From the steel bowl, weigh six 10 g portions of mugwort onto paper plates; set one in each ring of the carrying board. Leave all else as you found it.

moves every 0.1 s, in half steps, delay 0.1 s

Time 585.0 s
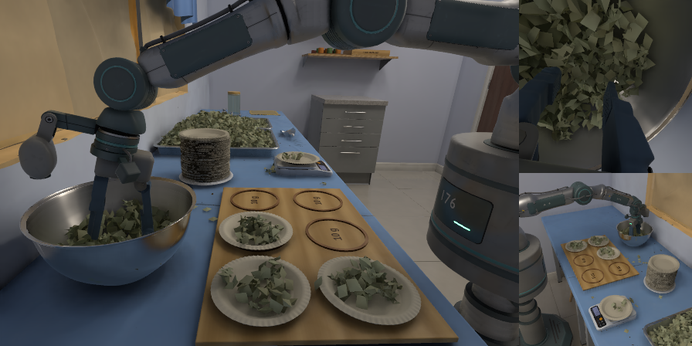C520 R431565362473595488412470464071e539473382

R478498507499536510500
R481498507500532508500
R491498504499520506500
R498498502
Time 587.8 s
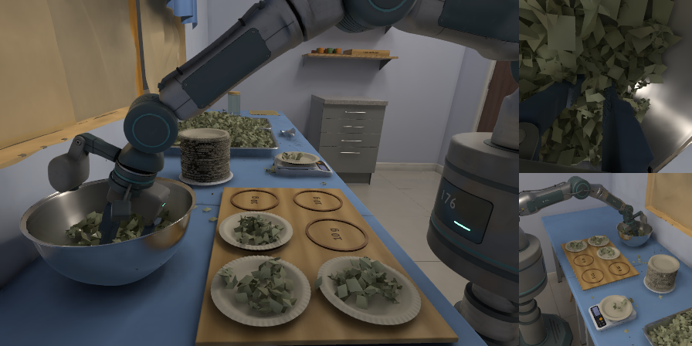C520 R434575364459591502409459506034e541465377

R506434504499520486500
R506464503498526482524
R505492505497530480500
R505502505496532480514
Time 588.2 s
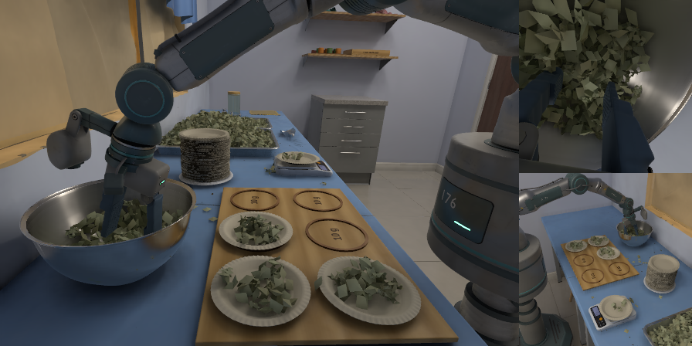C520 R436565364466594506408466517074e542461376

R507518504496530483500
R509534503496526487482
R510544503497516492500
R509540501498506496466
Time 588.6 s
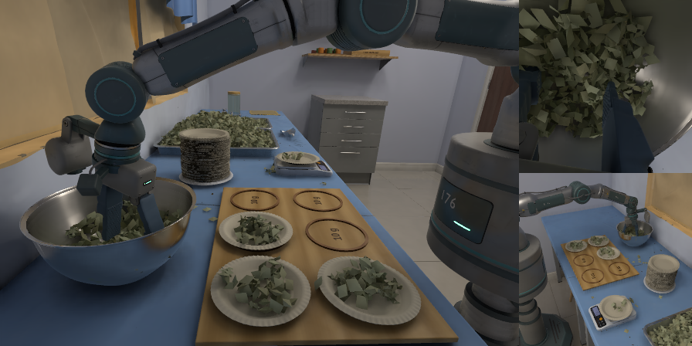C520 R437569365480598508410478537086e539476376

R509532500
R508524499500498500479
R506514499499500503500
R506504499499500503506
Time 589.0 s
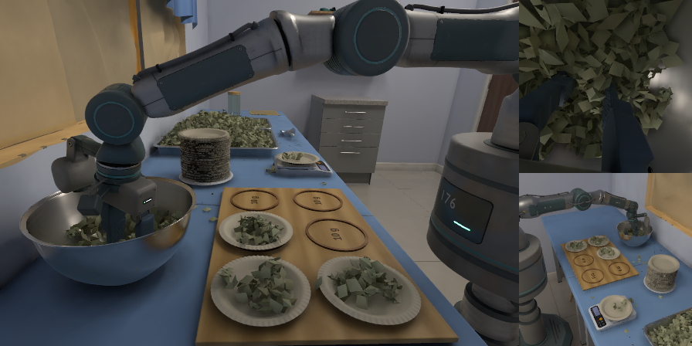C520 R437576365482598508410480539038e539484376

R505466502501502502500
R505432502501504502518
R503424503502514504500
R505452506502526505513
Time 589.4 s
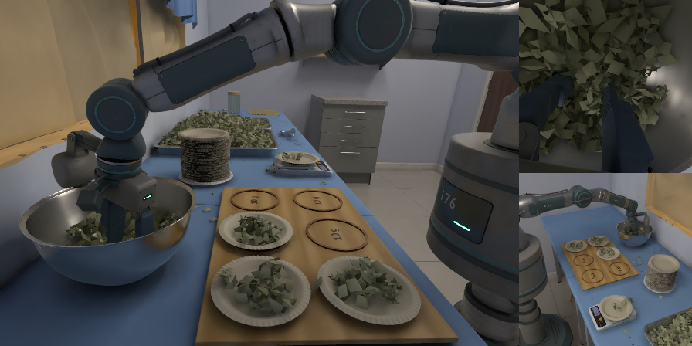C520 R438571364481598509411479540052e539477376

R504480507504532505500
R502488508506532506521
R504492507506532506500
R505496506505532506509
